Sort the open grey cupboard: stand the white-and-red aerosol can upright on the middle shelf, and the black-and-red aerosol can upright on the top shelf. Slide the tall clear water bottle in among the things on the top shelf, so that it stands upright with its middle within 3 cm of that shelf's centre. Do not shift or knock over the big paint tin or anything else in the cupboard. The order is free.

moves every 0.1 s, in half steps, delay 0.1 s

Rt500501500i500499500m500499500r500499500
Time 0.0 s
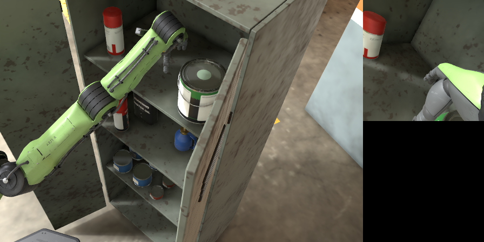C552 R501695475500600500526500597096t515488623i521606624m504606625r487607622e450693424

R500498502500502500500t500505501i500495501m500495500r500495500
R498496508502506498500i500494501
R499494514502512498500t500504501m500495500r500495500
R497492520504518496500t500507501i500497500m500499500
R496488528508524496500t500501500i500499500m500498500
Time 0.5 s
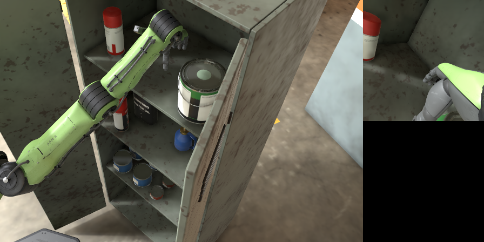C552 R501694477501600501532498595091t515493624i521599625m504601625r488600622e450695426

R492486534514530493500i500501500
R488486537518532491500
R484488535520532491500
R480490533524530493500
R474492530526528493500
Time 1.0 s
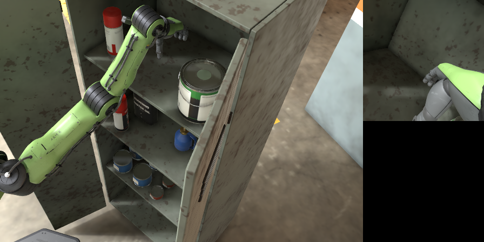C552 R498690487511598516557480579090t515494624i521600625m504599625r488600622e450710440

R467496528530526492500
R461498524532524494500
R455500521534522496500
R451504519534518498500
R445508515536516500500
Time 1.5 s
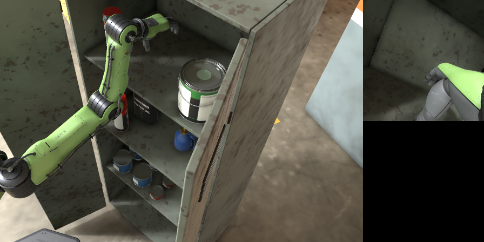C552 R488690494521589540571457556090t515494624i521600625m504599625r488600622e449728448

R441510513536514502500
R437514512536510506500
R434516510537508510500
R432520510537504512500
R435522512537502516500
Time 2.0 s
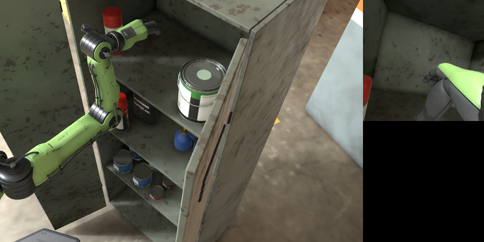C552 R473693498522574564577447535090t515494624i521600625m504599625r488600622e447742451

R435526514535500520500
R437530516531498524500
R441532521528496529500
R447532527524496531500
R458530530520496531500
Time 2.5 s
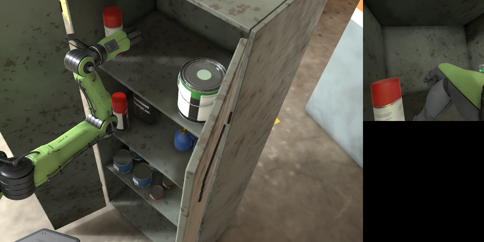C552 R456701503506554584589459521090t515494624i521600625m504599625r488600622e440758454

R470524530514496527500
R481516521509498518500
hold
R498502502500500502500
hold
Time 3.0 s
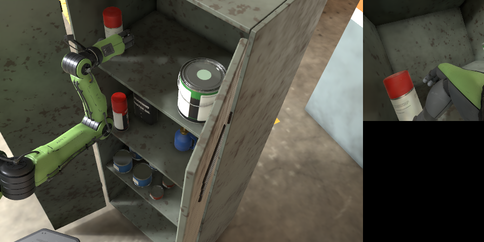C552 R451704507497548588593470519090t515494624i521600625m504599625r488600622e437762455

hold
R500498500500500500500
R498500500500500502500
R496506502502502508500
R496512508507502514500
R499514518509504522500
R502516530512504527500
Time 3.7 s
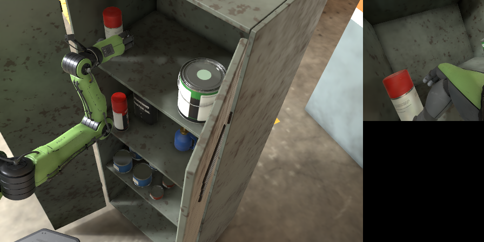C552 R450705508495546589595474518090t515494624i521600625m504599625r488600622e436763456

R500518542512502527500
R499520548509500524500
R496518544507498520500
R496516536505498514500
R496512528505498510500
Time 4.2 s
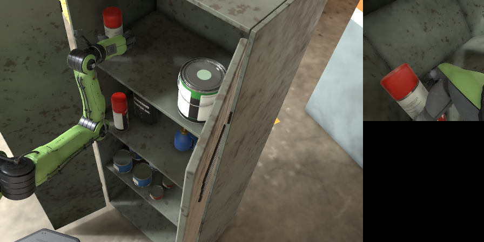C552 R450710519487536592599496516090t515494624i521600625m504599625r488600622e432767457

R497508522502498508500
hold
hold
R500498498502500500500
hold
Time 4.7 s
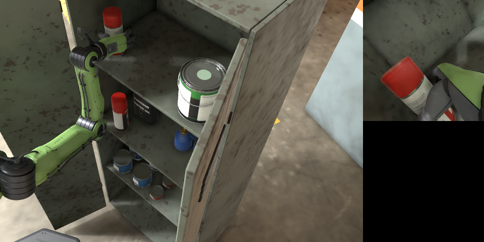C552 R449711523484535593599500517090t515494624i521600625m504599625r488600622e431767457

R500500500
Rt500506500i500495500m500495500r500495500
hold
Rt500505500i500496500m500495500r500495500
Rt500505500i500496500m500495500r500495500
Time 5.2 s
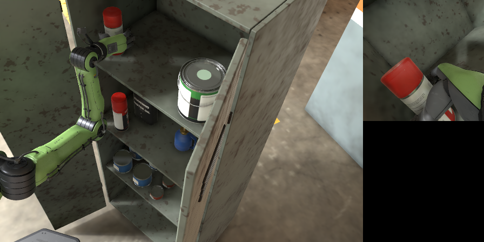C552 R449711523485534593599500516079t515500624i521594625m504594625r488595622e431768457

Rt500506500i500495500m500495500r500495500
Rm500495500r500495500
Rt500505500i500495500m500495500r500495500
Rt500505500i500495500m500495500r500495500
Rt499500500i500495500m500495500r500495500
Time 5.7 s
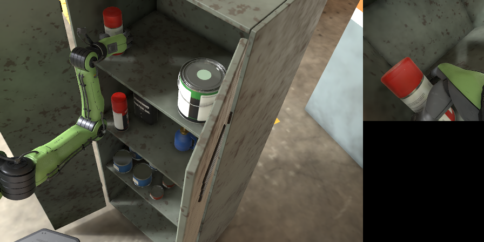C552 R449711523485534593599500516065t515507624i521587625m504586625r488586622e431768457

Rt500499500i500495500m500495500r500495500
Ri500495500m500495500r500495500
Ri500495500m500499500r500501500
Ri500495500m500501500r500502500
Ri500495500
Rt500512500i500495499m500496499r500499500
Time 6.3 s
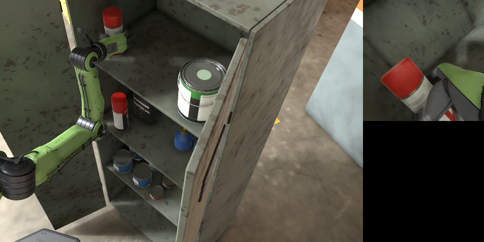C552 R449711523485534593599500516061t515505624i521580626m504582625r488584622e431768457

Rt501530497i500486498m500491499r500496500
Rt503545490i499477495m500487497r500494499
Rt504546488i499474494m500486497r500493499
R500498500t504546487i499471493m500483496
R500486498
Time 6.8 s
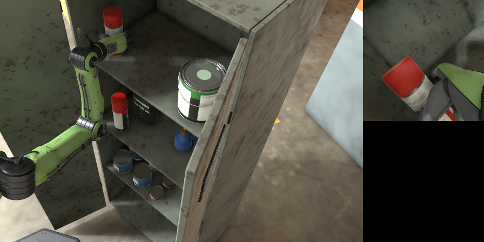C552 R449711523485534593599500516055t516510624i521579625m504581625r487582621e431768457

R501476490502500500500t502545487r501493499
R500470470510504497500
R501472450518508495500
R502480434526510491500
R502488430531510488500
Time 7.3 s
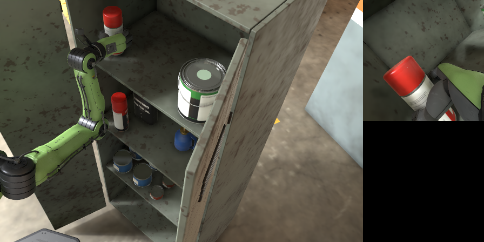C552 R450706518488528595599497514055t516510624i520579625m503581625r487582621e433767456

R500494434535508488500
R497496440535504486500
R493498446535502486500
R491498448533498484500
R487500451533494484500
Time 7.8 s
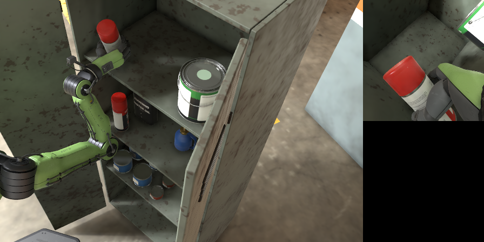C552 R450703500495496600598482505054t516510624i520579625m503581625r487582621e445783438

R483502455531490482500
R478504459527484482500
R474504463523478481500t501545487
R468506468515472481500
R463508474507466484500
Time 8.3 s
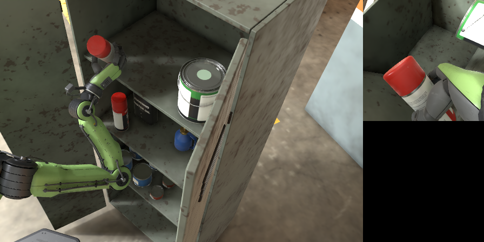C552 R445703489479474594593465511054t515510624i520578625m503580625r487582621e461785407

R459510482499464486500
R457512488493464486500
R455514490487466489500
R456518494482466493500
R454522497478468495500
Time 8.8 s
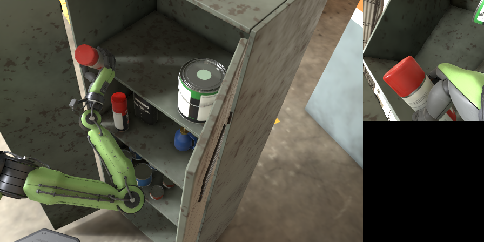C552 R434706485450480584582456537054t515510624i520578625m503580625r487582621e472767385

R456532498476472495500
R458544502472476494500
R466558506470480494500
R477576511468486494500
R489592513466494494500
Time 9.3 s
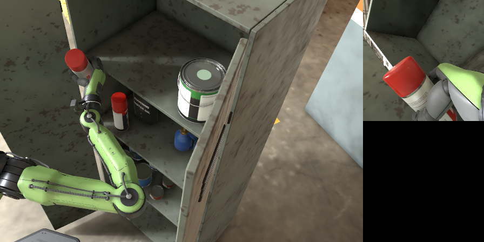C552 R422718484431501572567465565054t514510624i520578625m503580625r487582621e475742372

R501600512466500496500
R513602511468506498500
R525600509470514500500
R532600504472518502500
R538598502474522505500
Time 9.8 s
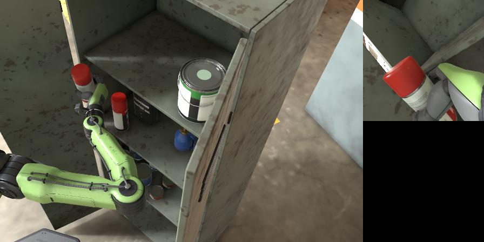C552 R424747487433524570569485571054t514510624i520578625m503580625r487582621e475736373

R542592498478524505500
R542576496484522503500
R534558496488518503500
R518530497
R504508498498504500500
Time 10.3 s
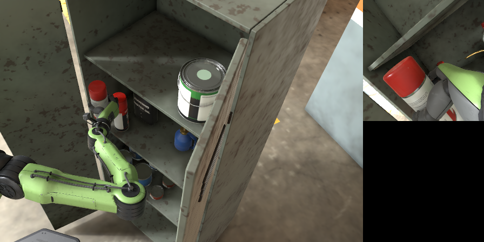C552 R434767487444532577580498559054t514510624i520578625m503580625r487582621e475742372

hold
hold
R500498500498500498500
hold
R508510498498506500500
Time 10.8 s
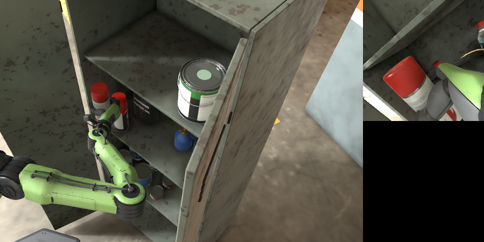C552 R435768487446533577582498558054t514510624i520578625m503580625r487582621e475742372

R524526495496516500500
R548546491494526500500
R567560488494532500500
R580566494496532500500
R586566499498526500500
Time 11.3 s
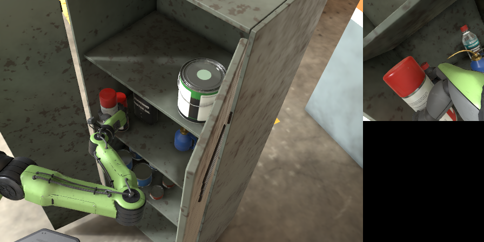C552 R445777486459536584590500544054t514510624i520578625m503580625r487582621e474751370

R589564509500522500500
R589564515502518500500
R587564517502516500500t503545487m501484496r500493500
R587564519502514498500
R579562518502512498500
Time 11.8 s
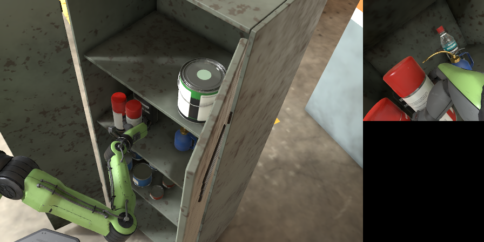C552 R469794489476536590597501526054t514510624i520578625m503580625r487582621e464778366

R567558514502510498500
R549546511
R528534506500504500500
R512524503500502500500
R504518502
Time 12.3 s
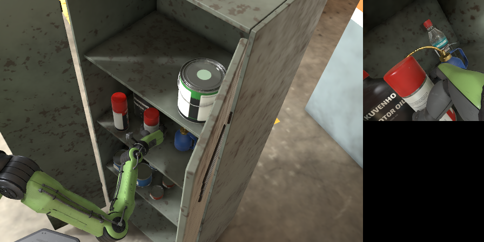C552 R485809492483535592598500519054t514510624i520578625m503580625r487582622e456794371

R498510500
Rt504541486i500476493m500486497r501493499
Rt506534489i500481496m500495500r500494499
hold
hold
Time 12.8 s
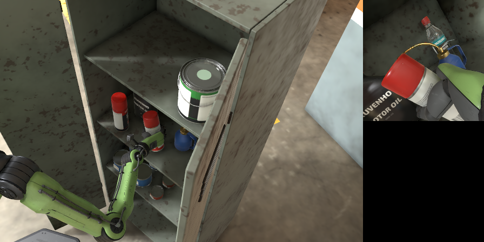C552 R485811492483535592598499519025t513524621i521567622m504562621r488574621e455795372

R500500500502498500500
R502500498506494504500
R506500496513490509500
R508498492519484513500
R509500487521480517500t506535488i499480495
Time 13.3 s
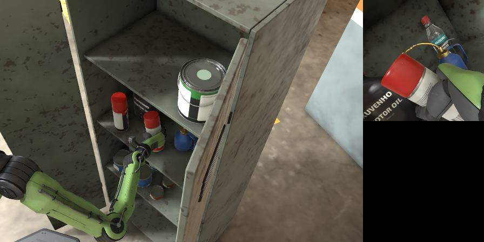C552 R486811492477529593597502524026t514523622i522568623m504562622r487573620e456793370

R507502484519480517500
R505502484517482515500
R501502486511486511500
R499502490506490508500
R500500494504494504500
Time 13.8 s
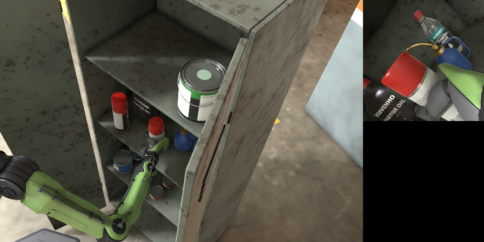C552 R487811488460512591592509539026t516524622i522567623m504562622r487573620e458790368

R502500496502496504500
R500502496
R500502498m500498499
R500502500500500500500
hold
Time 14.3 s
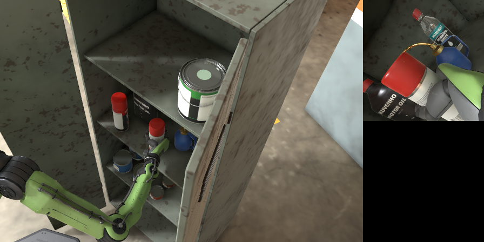C552 R486811487457509590590511542026t516524622i522567623m504562621r487572620e458789368

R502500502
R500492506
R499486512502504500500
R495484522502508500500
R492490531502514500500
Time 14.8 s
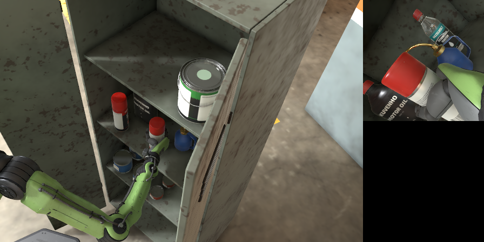C552 R486809489459509591591511540026t515524622i522567623m504562621r487572620e458790368

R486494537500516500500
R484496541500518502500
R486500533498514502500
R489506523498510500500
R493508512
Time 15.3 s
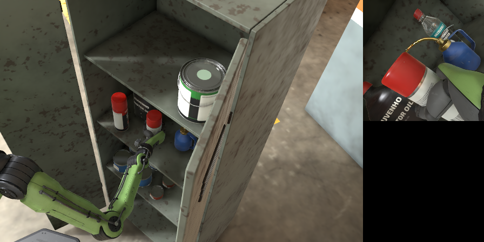C552 R484809498472508596596512527026t515524622i522567623m504562621r487572620e451800376

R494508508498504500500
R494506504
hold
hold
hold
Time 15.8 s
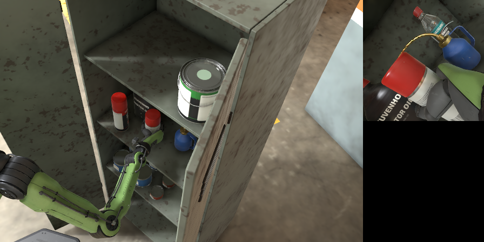C552 R483810500474509596596512525026t515524622i522567623m504562621r487572620e449803378

R500502498t504527492i498485497
Rt501509498i499495499m500500499r500499500
Rt500499500i500501500m500501500r500501500
Rt500499500i501502500m500503500r500503500
Rt500499500i501503500m500504501r500504500
Rt500499500i500503500m500505501r500505500
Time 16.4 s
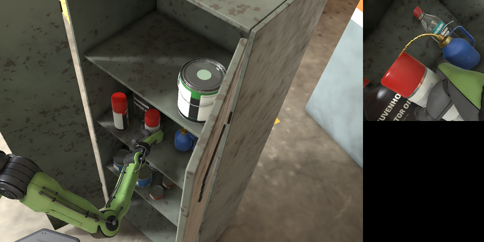C552 R483810499474509596596512525033t515518622i522570623m504563621r487574621e449802378

Rt500489502i499515502m500518503r500512501
Rt500477502i499524502m500526503r500519501
Rt501471500i499531500m500527504r500523501
Rt500479498i499518500m500524501r500519500
Rt500491498i500507499m500515500
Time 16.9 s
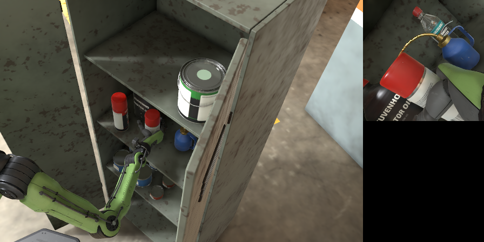C552 R483811499474509596596512525093t515491624i521603625m504595626r487600622e449803378

Rt500498499i500501500m500508499
hold
Rt500501501
hold
hold
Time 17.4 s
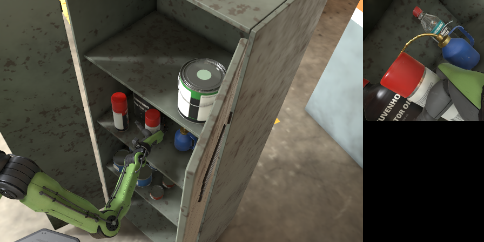C552 R483811499474509596596512525096t515486622i521606624m504606625r487606622e449802378

Rt500502501
hold
Rt500502501
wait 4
R502498492498498498500
R505496484494498496500
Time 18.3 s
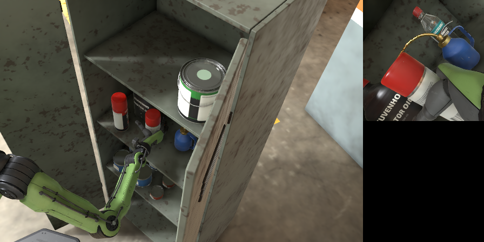C552 R483811499474509596596512525096t515488623i521606624m504606625r487606622e449803378

R509494473488500495500
R510494467482504495500t500499500
R510492459478512501500
R505490454474520505500
R501488448472524504500
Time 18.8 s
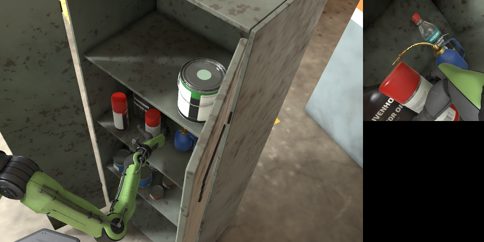C552 R486809490481526595598515516096t515488623i521606624m504606625r487606622e457791369

R499488440470524500500
R503488438470524494500
R509486437471524490500
R521482443473524485500
R537478448477524481500
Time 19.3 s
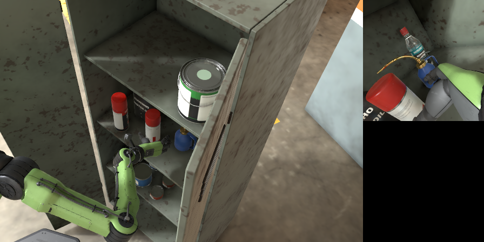C552 R488807476501548588599511493096t515488623i521606624m504606625r487606622e466772364

R556470459483526477500e527418517
R572462468489528477500e517456519
R585454481497530480500
R592446491505528484500
R592442497509526487500
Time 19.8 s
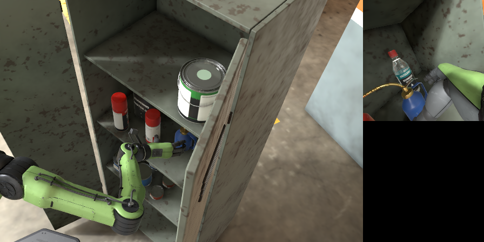C552 R506798467531553579594491468096t515488623i521606624m504606625r487606622e472757367

R594438503514524491500
R595440509516522495500
R593448515516518499500
R588468531514510505500
R579488550512502507500
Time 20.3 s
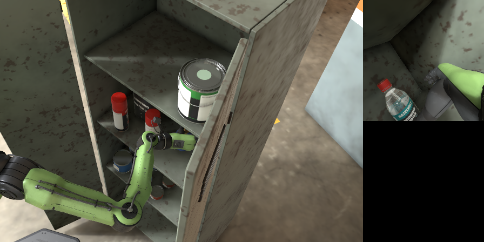C552 R531784470548543577586493450096t515488623i521606624m504606625r487606622e470770373

R561506559508496508500
R545516552504494508500
R524512531
hold
hold
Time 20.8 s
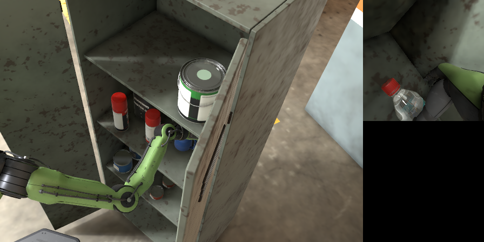C552 R543786482543542580588501452096t515488623i521606624m504606625r487606622e464783393

R500498496
hold
hold
hold
hold
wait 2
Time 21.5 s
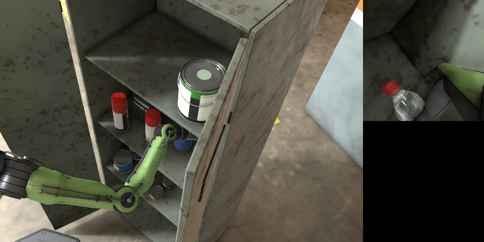C552 R543786482543542580588501452096t515488623i521606624m504606625r487606622e465783393

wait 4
R509510518498500504500t500502501i500498501m500498500r500499500
R520522537496498508500
R527528553494494506500m500499500
R531528552494490502500
R524522541494488498500
